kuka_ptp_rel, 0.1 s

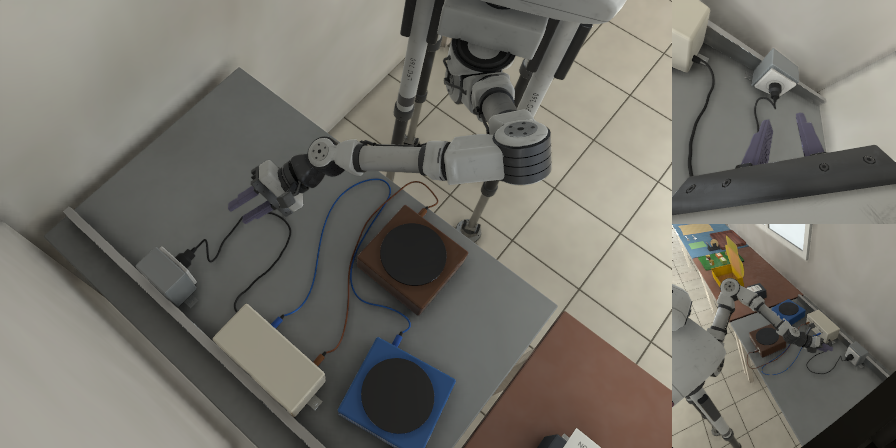R joints -29 124 98 124 -42 -34 28, 692 -367 158, 56 -67 -49, -8 -63 77, 34. Torso joints 528. Base. Camera 1092 -5 1247, -37 -14 -92, -34 94 -1

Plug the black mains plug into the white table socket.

PTP_REL {A1 -0.08, A2 -0.17, A3 -0.46, A4 -0.06, A5 -0.97, A6 -0.48, A7 0.85}
